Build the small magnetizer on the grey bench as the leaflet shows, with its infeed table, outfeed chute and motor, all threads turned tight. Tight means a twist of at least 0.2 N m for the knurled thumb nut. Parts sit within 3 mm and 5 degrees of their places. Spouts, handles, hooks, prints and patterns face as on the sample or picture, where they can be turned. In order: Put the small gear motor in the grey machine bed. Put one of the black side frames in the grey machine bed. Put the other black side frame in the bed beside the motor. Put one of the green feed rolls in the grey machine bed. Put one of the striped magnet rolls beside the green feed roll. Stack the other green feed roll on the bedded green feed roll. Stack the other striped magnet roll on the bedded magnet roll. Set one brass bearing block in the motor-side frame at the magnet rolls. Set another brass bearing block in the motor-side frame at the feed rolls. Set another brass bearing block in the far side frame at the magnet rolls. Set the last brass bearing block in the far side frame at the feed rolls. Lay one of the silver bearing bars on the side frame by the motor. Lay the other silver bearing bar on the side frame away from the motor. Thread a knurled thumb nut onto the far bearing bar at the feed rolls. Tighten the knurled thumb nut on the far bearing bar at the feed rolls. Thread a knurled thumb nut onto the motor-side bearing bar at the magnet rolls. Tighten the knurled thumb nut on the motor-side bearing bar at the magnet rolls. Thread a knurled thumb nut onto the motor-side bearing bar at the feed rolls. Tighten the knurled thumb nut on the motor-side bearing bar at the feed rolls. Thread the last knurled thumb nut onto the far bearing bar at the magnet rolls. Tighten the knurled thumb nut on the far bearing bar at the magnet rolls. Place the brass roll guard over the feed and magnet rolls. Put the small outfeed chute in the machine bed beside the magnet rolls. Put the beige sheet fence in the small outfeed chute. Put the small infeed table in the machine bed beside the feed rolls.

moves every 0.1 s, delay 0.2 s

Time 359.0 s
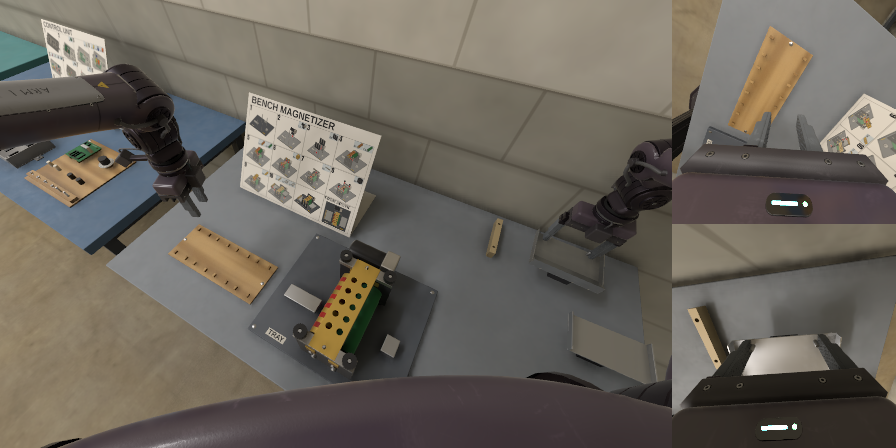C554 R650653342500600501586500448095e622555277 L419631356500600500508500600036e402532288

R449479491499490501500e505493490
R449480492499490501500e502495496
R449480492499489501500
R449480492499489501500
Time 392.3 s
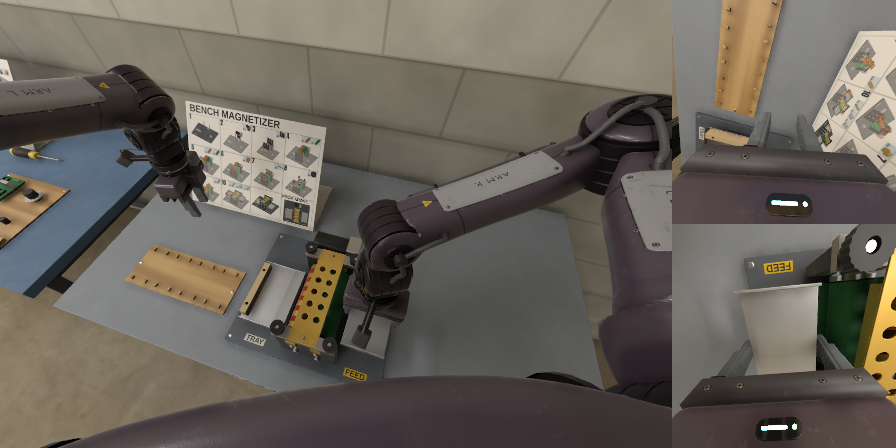C554 R520651296501600500405501531088e585551311 L420631356500600500508500600036e404532288

hold
hold
hold
R501499499
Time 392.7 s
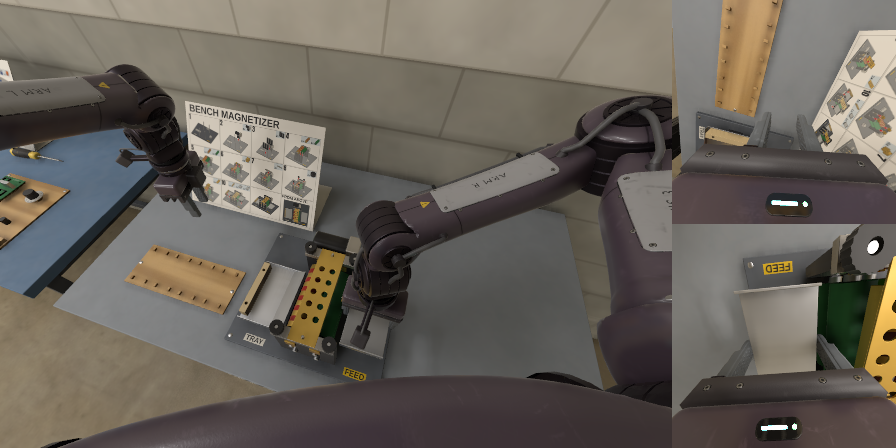C554 R519651296500600500405500531088e584552312 L420631356500600500508500600036e403532288

R502499499
hold
hold
hold
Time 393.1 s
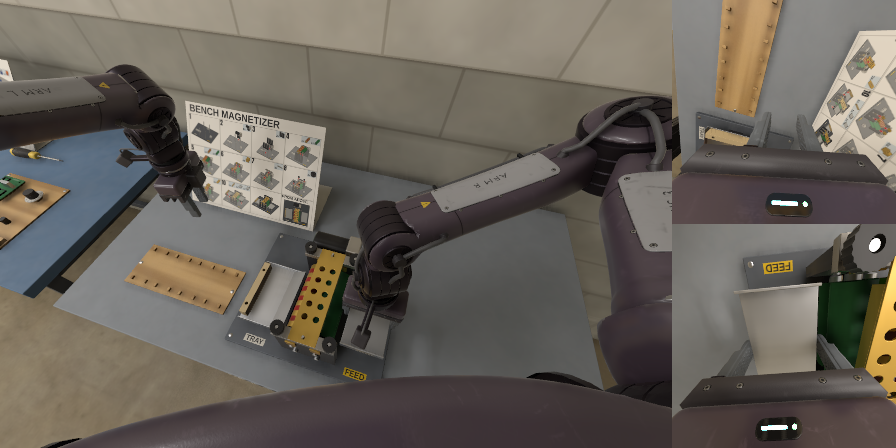C554 R520651296500600500405500531088e585552312 L420631356500600500508500600036e404532288

R501500499
R501503498
R501504498
R501503499
R501501499
